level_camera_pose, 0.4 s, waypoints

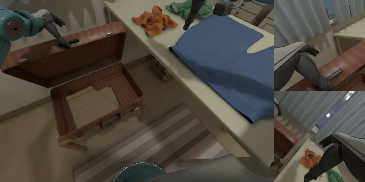R 132 170 411, -25 87 43, -45 -49 74, 96, tips 15 -12 123, 22 106 124, 4 106 125. L -298 275 450, 24 89 39, 37 29 -88, 96, tips 17 9 122, 21 -106 124, 4 -107 125. Base. Head -14 58. Camera 1124, 0 85 53, 100 0 0
R533543353475587543455451574096t500500500i500500500m500500500 L425569362524589539537529412096t500500500i500500500m500500500 B500500500 E500500

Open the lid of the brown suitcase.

Rm500499501 L421567370527591532539520410096t498498501i499500500
